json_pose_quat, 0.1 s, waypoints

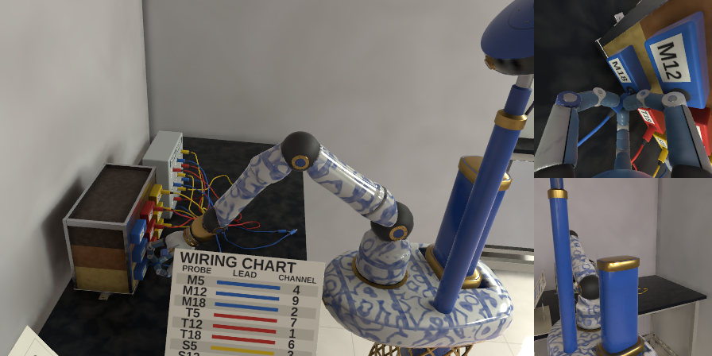R 698 -129 53, 69 -14 -71, 19 -91 37, 9, tips 0 -14 132, 8 5 129, -12 7 133. Base. Camera 595 962 990, -16 -85 -50, -99 15 7
{"arm": {"position": [0.698, -0.129, 0.053], "rotation": [0.139, 0.910, 0.161, 0.357], "gripper": 0.009, "thumb": [0.000, -0.014, 0.132], "index": [0.008, 0.005, 0.129], "middle": [-0.012, 0.007, 0.133]}, "base": [0.000, 0.000, 0.000]}

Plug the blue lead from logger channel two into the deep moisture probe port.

{"arm": {"position": [0.704, -0.129, 0.057], "rotation": [0.155, 0.888, 0.157, 0.404], "gripper": 0.000, "thumb": [0.000, -0.003, 0.126], "index": [0.003, 0.001, 0.126], "middle": [0.000, -0.001, 0.123]}, "base": [0.000, 0.001, 0.000]}
